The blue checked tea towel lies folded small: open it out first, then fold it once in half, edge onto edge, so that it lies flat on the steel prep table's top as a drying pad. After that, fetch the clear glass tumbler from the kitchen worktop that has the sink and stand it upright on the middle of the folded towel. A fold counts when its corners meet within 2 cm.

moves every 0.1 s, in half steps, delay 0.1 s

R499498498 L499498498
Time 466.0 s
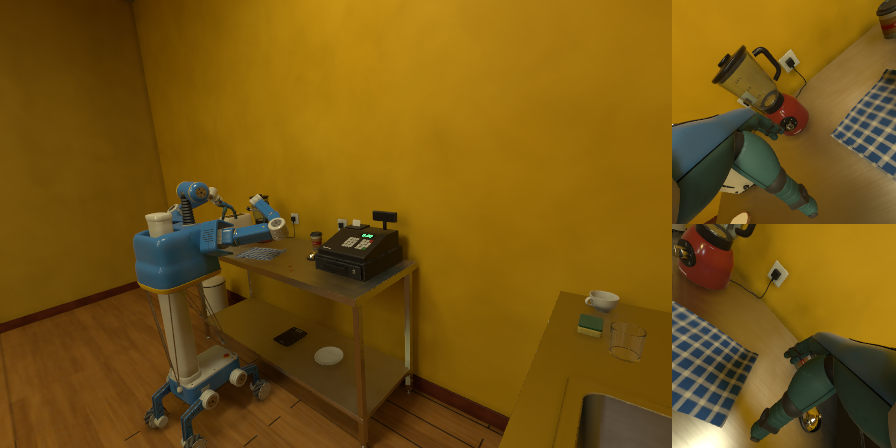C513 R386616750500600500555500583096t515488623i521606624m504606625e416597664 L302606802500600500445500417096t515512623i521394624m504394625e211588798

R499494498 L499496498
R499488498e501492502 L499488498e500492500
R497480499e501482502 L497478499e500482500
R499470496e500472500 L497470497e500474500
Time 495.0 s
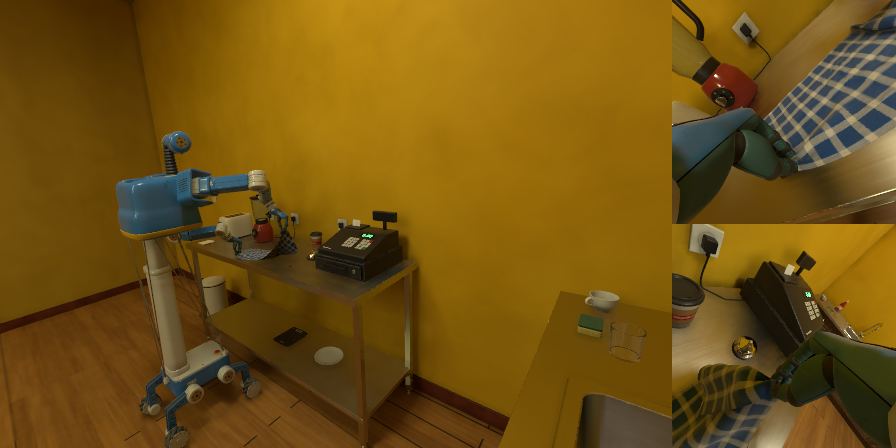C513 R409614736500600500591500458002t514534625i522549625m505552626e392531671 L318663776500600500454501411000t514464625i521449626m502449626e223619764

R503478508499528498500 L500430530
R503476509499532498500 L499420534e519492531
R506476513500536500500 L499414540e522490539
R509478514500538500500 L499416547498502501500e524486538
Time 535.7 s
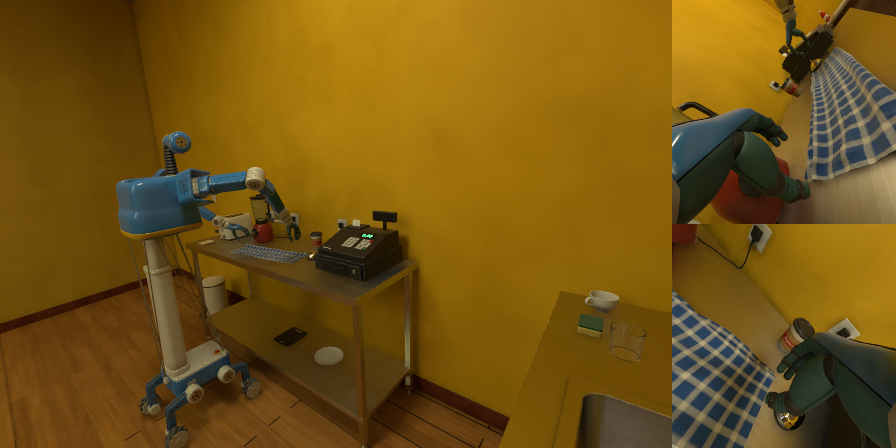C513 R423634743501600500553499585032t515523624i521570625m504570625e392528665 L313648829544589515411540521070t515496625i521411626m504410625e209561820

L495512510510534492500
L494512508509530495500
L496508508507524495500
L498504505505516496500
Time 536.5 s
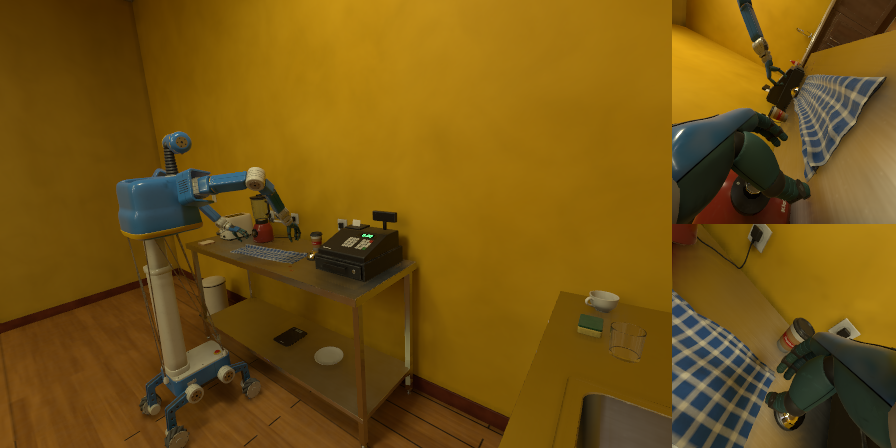C513 R423634743501600500553499585032t515523624i521570625m504570625e392528665 L313652832554584507427543553070t515496625i521411626m504410625e224557824

hold
L499498498
hold
L499498498
hold
L499498498
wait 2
L506506494
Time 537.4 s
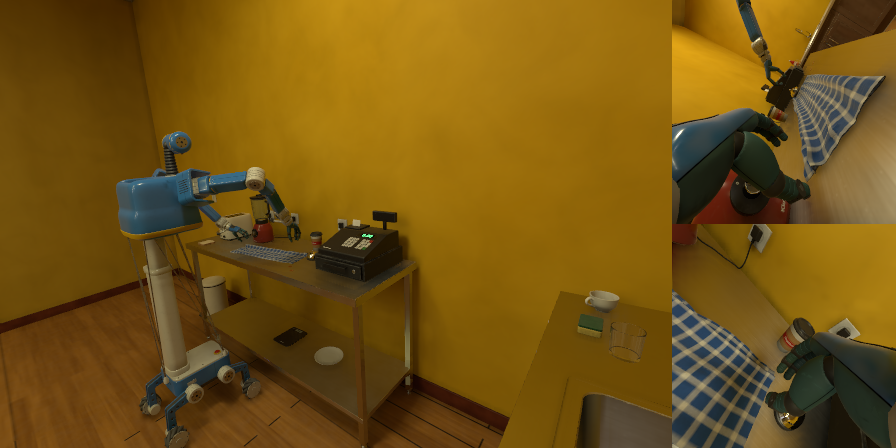C513 R423634743501600500553499585032t515523624i521570625m504570625e392528665 L313652832554584507426542553070t515496625i521411626m504410625e224558824

L514516487499500498500
L523524481
L527528480502500499500
L528522478
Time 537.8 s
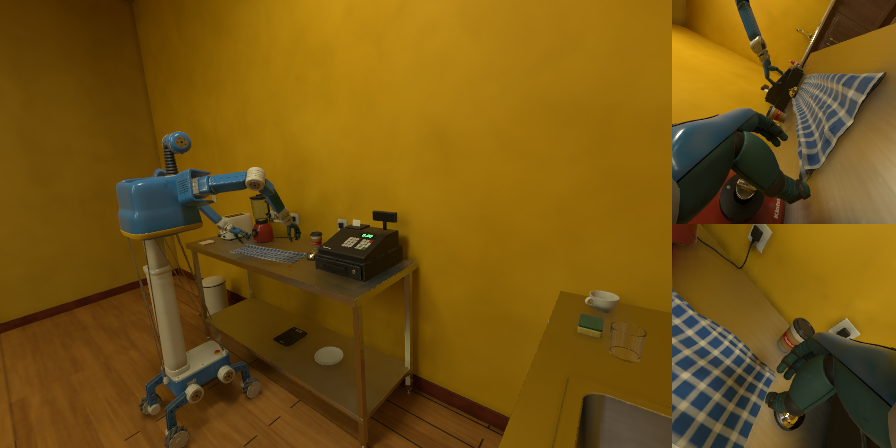C513 R423634743501600500553499585032t515523624i521570625m504570625e392528665 L316656830554584507427543553070t515496625i521411626m504410625e226561823

L523512481
L522502484
L521498486
L518498496
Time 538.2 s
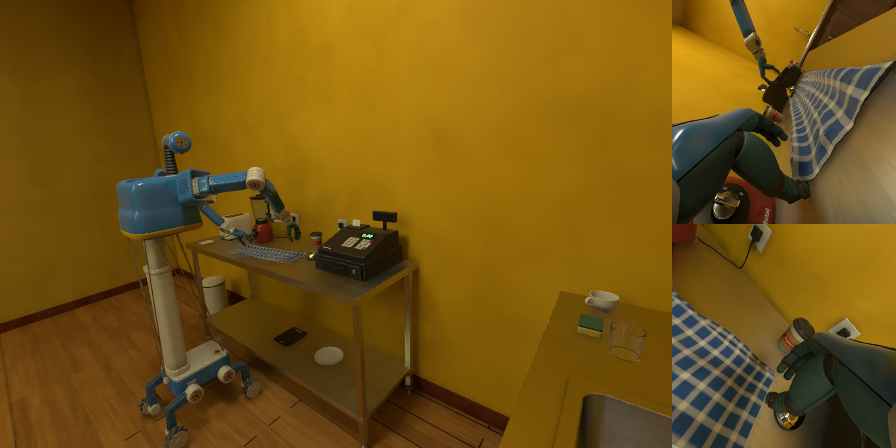C513 R423634743500600500553499585032t515523624i521570625m504570625e392528665 L322659827554584507427543553070t515496625i521411626m504410625e230566822

L517496507
L517496513
L515496514
L510496511
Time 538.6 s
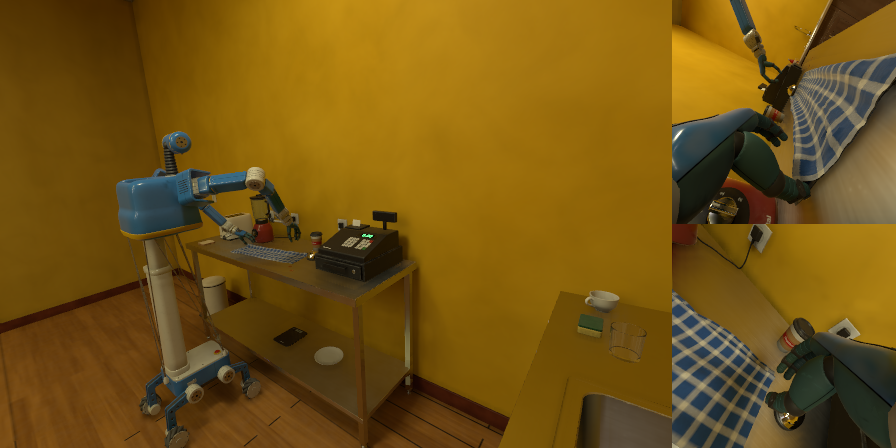C513 R423634743501600501553499585032t515523624i521570625m504570625e392528665 L327659827554584508427543553070t515496625i521411626m504410625e234566821

L507496508
L501496504
hold
hold
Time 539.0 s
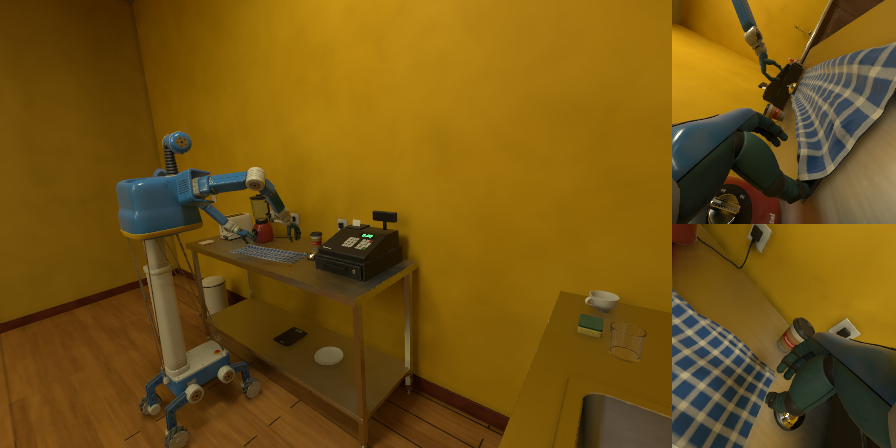C513 R423634743500600500553499585032t515523624i521570625m504570625e392528665 L329659829554584508427543553070t515496625i521411626m504410625e236567821

hold
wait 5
L499496504
L499494509
L494490515
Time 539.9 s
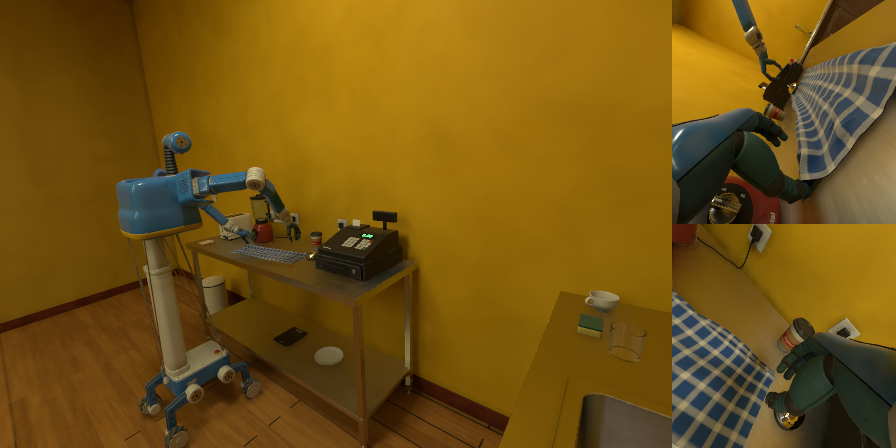C513 R423634743501600501553499585032t515523624i521570625m504570625e392528665 L329659830554584508427543553070t515496625i521411626m504410625e236567821

L487488517
L479484518
L472478516
L465470508e476470510
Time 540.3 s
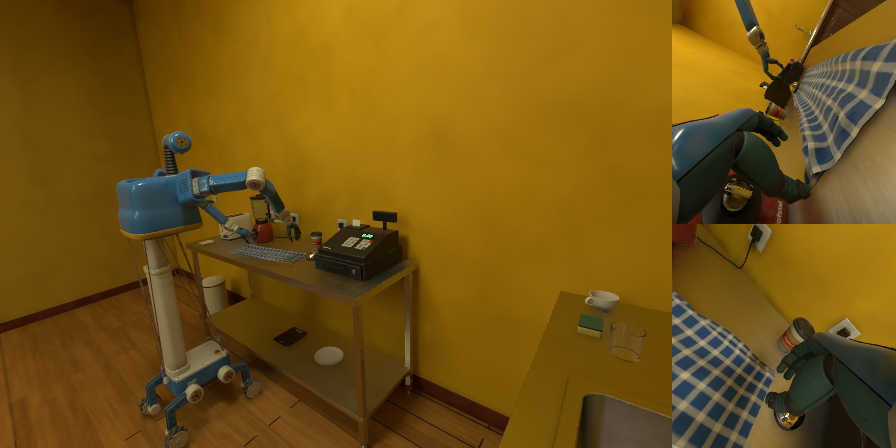C513 R423635743500600501553499585032t515523624i521570625m504570625e392528665 L327657833554584508427543553070t515496625i521411626m504410625e236565822

L462464500e472464512
L467468497
L475476496497500499500
L488486496
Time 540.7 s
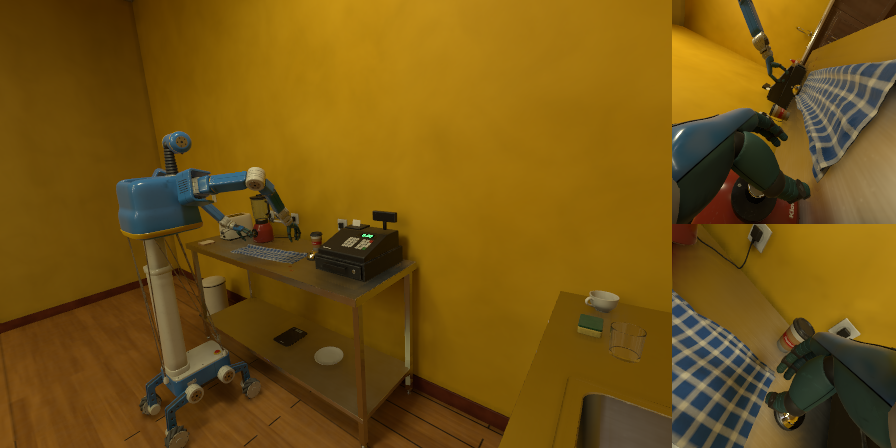C513 R423634743500600500553499585032t515523624i521570625m504570625e392528665 L320651835554584508427543553070t515496625i521411626m504410625e229558824

L496492499
hold
hold
R497498499 L499498498500498500500t500495500i500505500m500506500
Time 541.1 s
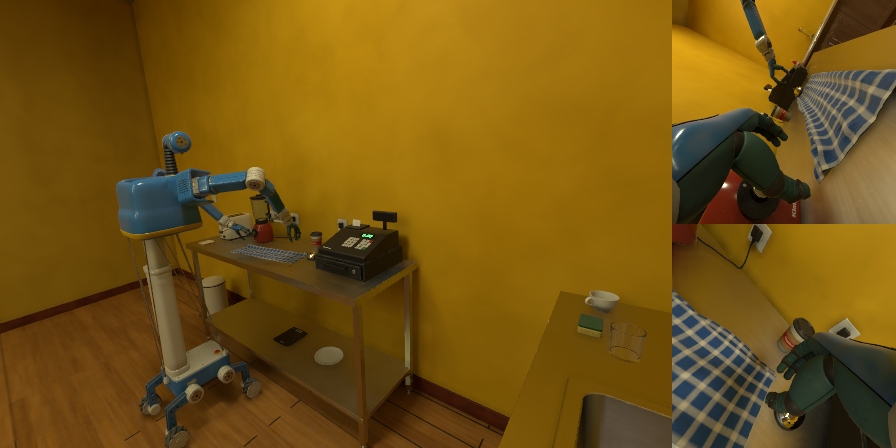C513 R423634743501600500553499585032t515523624i521570625m504570625e392528665 L318649834555583507427544553070t515496625i521411626m504410625e227557824

R498500501 L501498496499492503500t500489500i500511500m500512500
R501502504 L500498494495486504500t500489500i500511500m500512500
R504504505 L500498494493480505500t500490500i500511500m500512500
R505508507 L502498493492474507500t500490500i500512500m500512500
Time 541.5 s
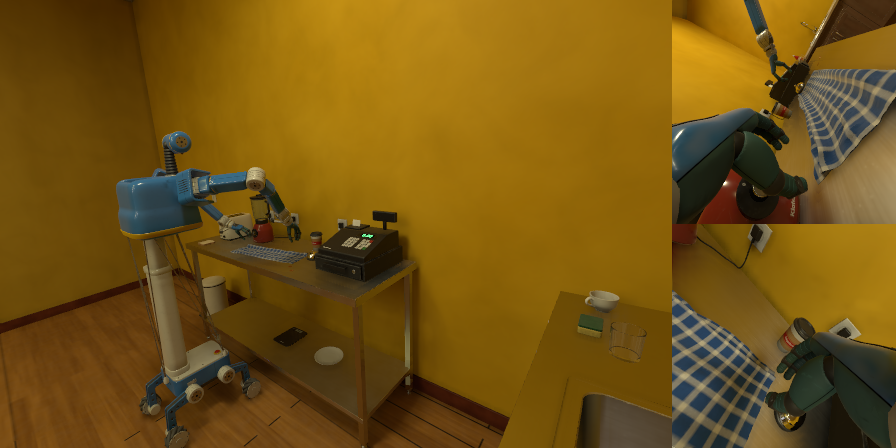C513 R424635744501600501553499585032t515523624i521570625m504570625e392529666 L319649834553584508423543548052t515487625i521420626m504420625e226557824

R505510509 L506498492490470508500t500491500i500506500m500505500
R506510511 L505500490490468508500t500491500i500506500m500505500
R505510509 L505500490490466508500t500495499i500506499m500503499
R505510507 L503498490490470508500t500497500i500503500m500503500
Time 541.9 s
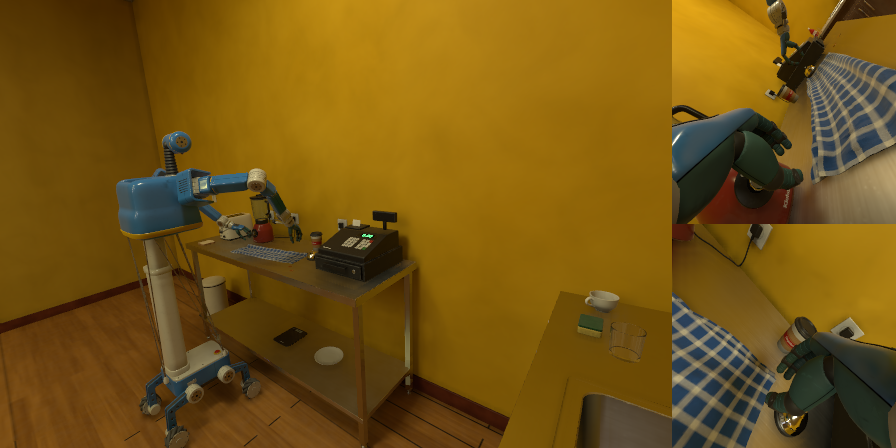C513 R425638746500600500553499585032t515523624i521570625m504570625e392531669 L320650833546588513413541527032t515477625i521430626m504430625e219560823

R505508507 L504498488490474508500t500492498i500506498m500503499
R505506507500500500500 L508498487491476505500t500499500i500499500m500501500
R505508509 L505498490492472507500t500501500i500498500
R506510511 L503496497490468508500
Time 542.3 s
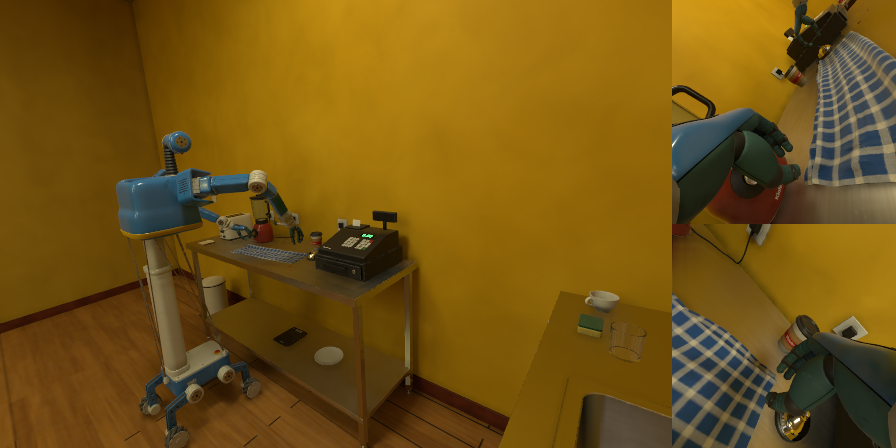C513 R427640748500600500553500585032t515523624i521570625m504570625e393533673 L321650830537592514407537505021t515470624i521436625m504433625e209576815

R507512508 L501496497490464508500
R507510508 L505496496490464508500
R508510510 L504500494491464510500
R506512511 L506498494491466510500
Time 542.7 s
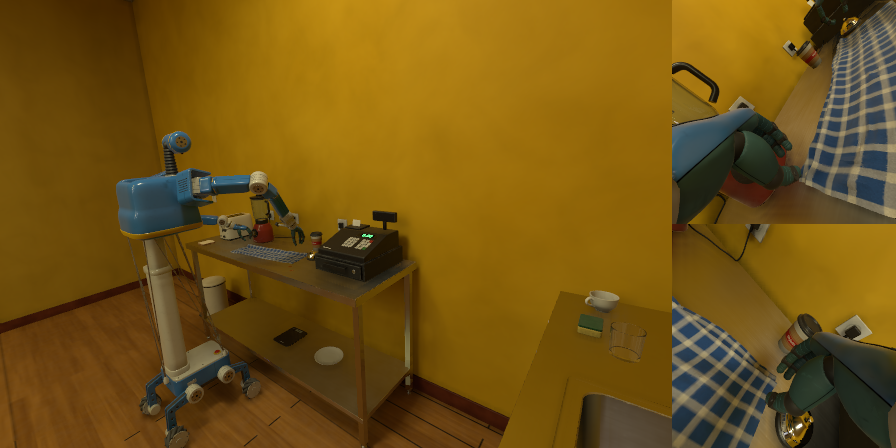C513 R429643750500600500553500585032t515523624i521570625m504570625e393535677 L321651829527595515407530479026t515473624i521433625m504433625e206596798

R508512510 L506498494490466508500
R508510510500500500500 L506498492488466508500
R506510511 L506500492489466510500
R506510511 L506498492491466510500
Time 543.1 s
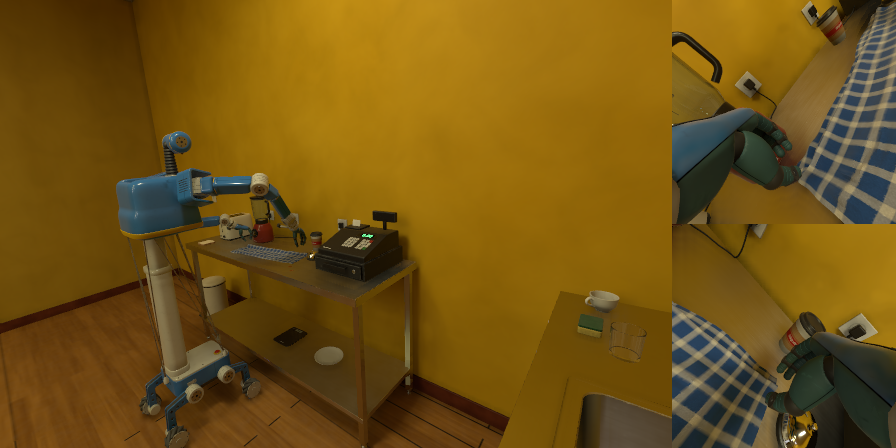C513 R431646753500600500553500585032t515523624i521570625m504570625e392537682 L322651828517598512414521453026t515474624i521433625m504433625e213606788

R505510509 L504498492490466508500
R506510511 L506498492488466508500e543514483
R506510511 L506498492489466510500
R505510509 L504500494491470510500
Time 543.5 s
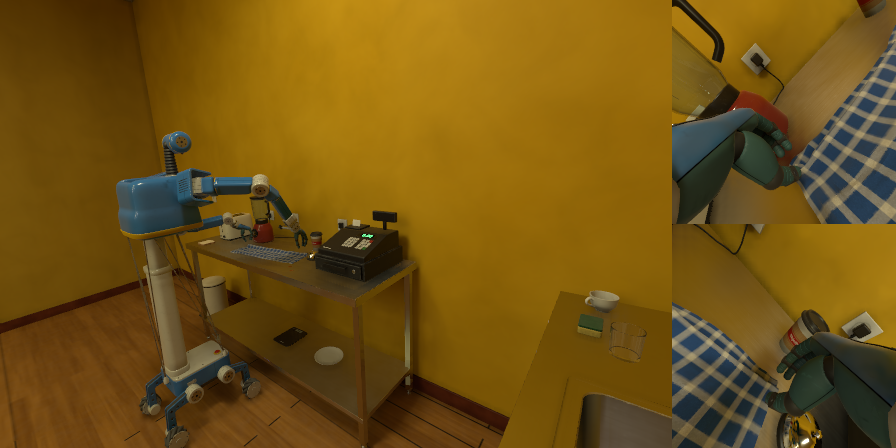C513 R433649755500600500553500585032t515523624i521570625m504570625e392540687 L323651826508599507428510431026t515474624i521433625m504433625e221611783

R503506509 L502500495492474507500
R502504506 L502498495494478506500
R499500504 L501498496495486504500
R498500501 L499498498498492501500
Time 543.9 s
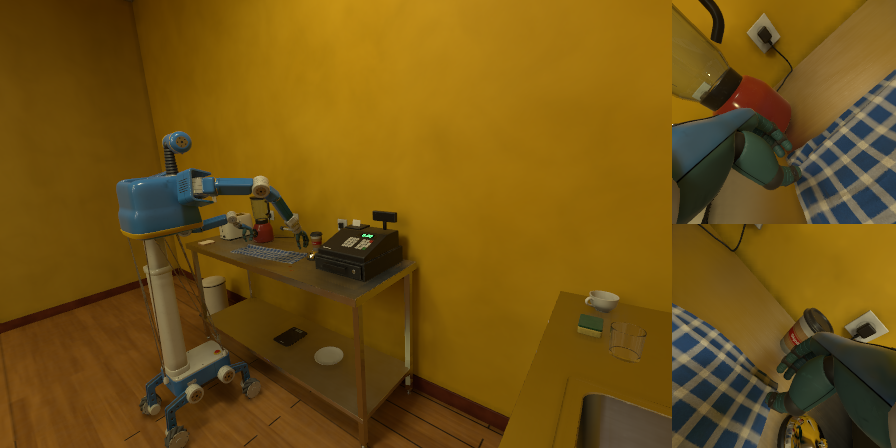C513 R434652757500600500553500585032t515523624i521570625m504570625e391541691 L324652825501600501443501418026t515474624i521433625m504433625e229613780

hold
hold
L496498499500500500500
hold
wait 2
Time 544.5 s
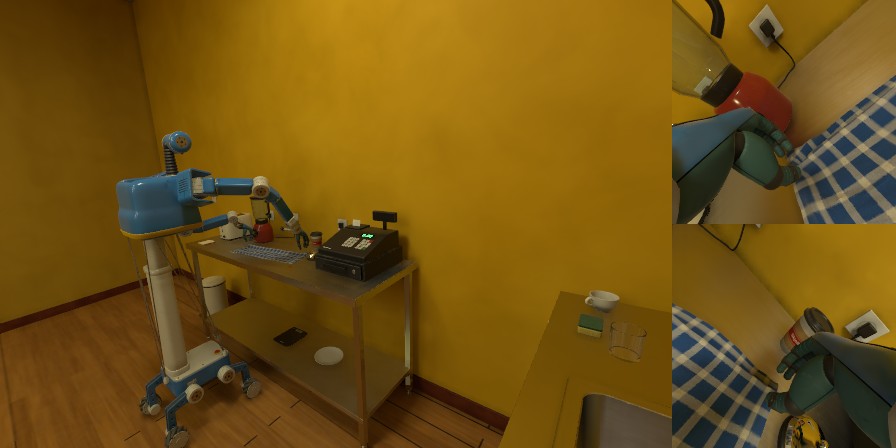C513 R434652757500600500553500585032t515523624i521570625m504570625e390542692 L324652825500600500446500416026t515474624i521433625m504433625e231613779

hold
R495502498 L498502501
R496508499 L498508501
R497518499 L497518499
R497528499 L497526499
R497532499 L497530499
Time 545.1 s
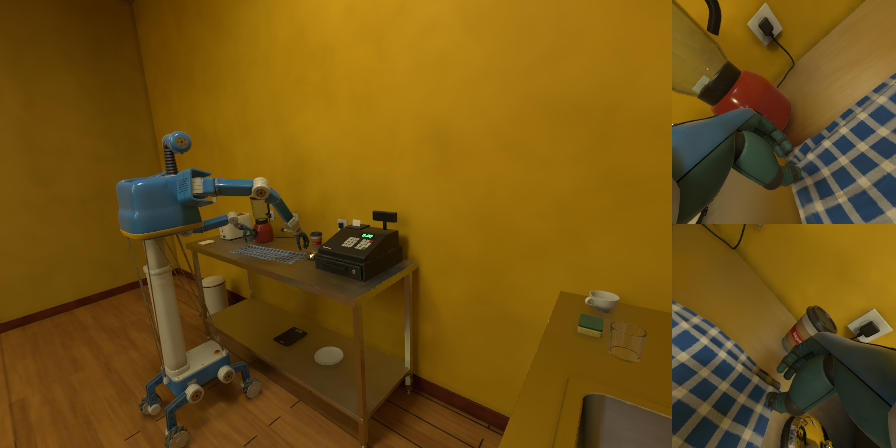C513 R434655757500600500553500585032t515523624i521570625m504570625e390544692 L324654825500600500446500416026t515474624i521433625m504433625e231613779

R497530499 L497528499
R497520499 L497522499500500500500
R496512499 L497512499
R496504499498500501500
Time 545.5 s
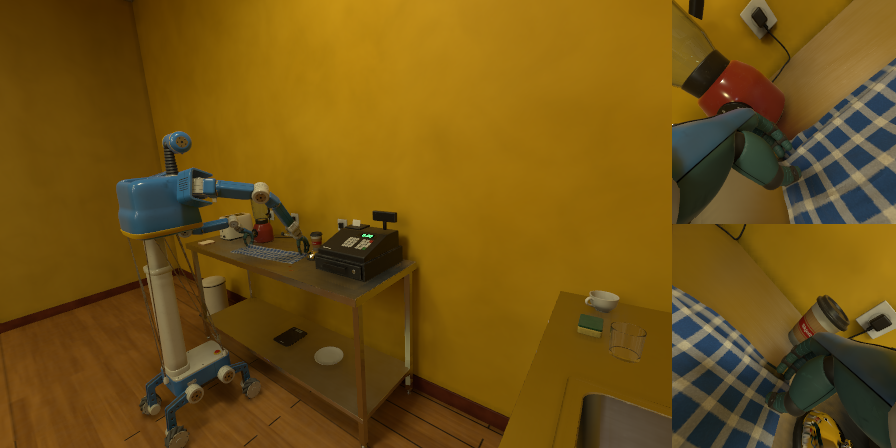C513 R435661757500600500553500585032t515523624i521570625m504570625e389551694 L324661825500600500446500416026t515474624i521433625m504433625e231614777

L498498501
hold
hold
hold
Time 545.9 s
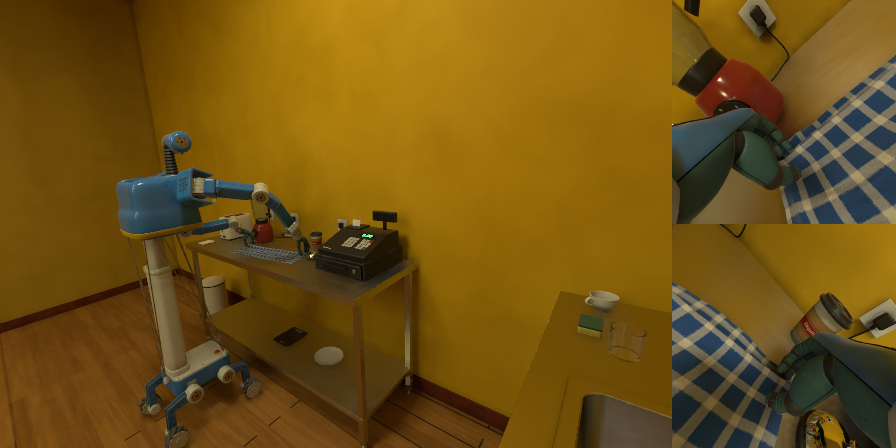C513 R434662757499600499553501585032t515523624i521570625m504570625e388551696 L324662825500600500446500416026t515474624i521433625m504433625e231614777

hold
Rt500504500i500497500m500495500 Lt500495500i500504500m500504500
hold
Ri500497500m500495500 Li500504500m500504500
Rt500503501i500497501m500495500 Lt500496500i500505500m500504500
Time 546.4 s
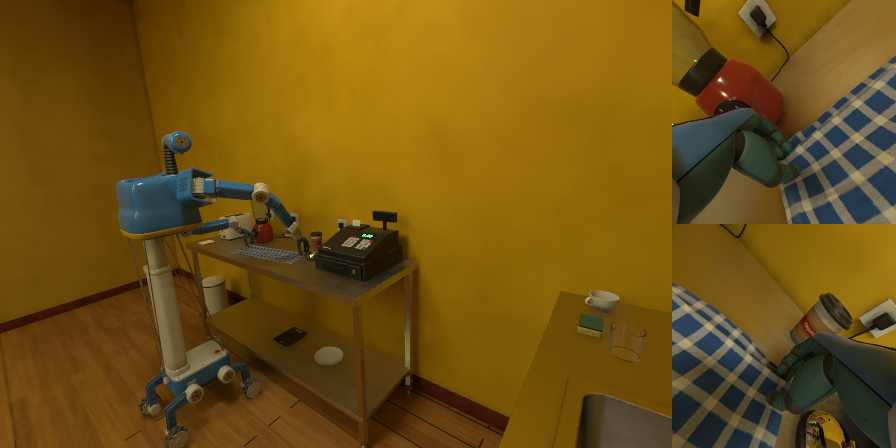C513 R434662757499600499553501585025t515526624i521568625m504566625e388551696 L325662825500600500446500416019t515470624i521436625m504436625e231614777

Ri500497501m500495500 Lt500496500m500504500
Rt500503500i500496500m500495500 Li500505500m500504500
Rt500505500i500494500m500495500 Lt500496500i500505500m500505500
Rt500506500i500494500m500495500 Lt500496500i500505500m500504500
